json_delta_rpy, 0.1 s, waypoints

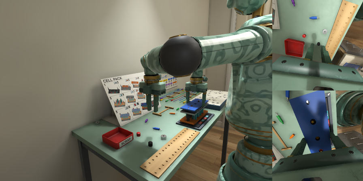R 310 -23 103, 0 1 -100, -99 12 0, 80. L 415 301 155, 0 0 -100, -99 11 0, 24. Base. Camera 99 856 388, 57 -79 -22, -82 -58 -5

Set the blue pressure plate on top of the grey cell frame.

{"right": {"position": {"x": -0.2, "y": -0.9, "z": -5.1}, "rotation": {"roll": -0.8, "pitch": -0.4, "yaw": -0.1}, "grip": 0.63}, "left": {"position": {"x": 0.1, "y": -0.2, "z": -0.1}, "rotation": {"roll": 0.4, "pitch": 0.5, "yaw": 0.1}}, "base": {"forward": 0.3, "left": 0.0, "turn_left": 0.0}}
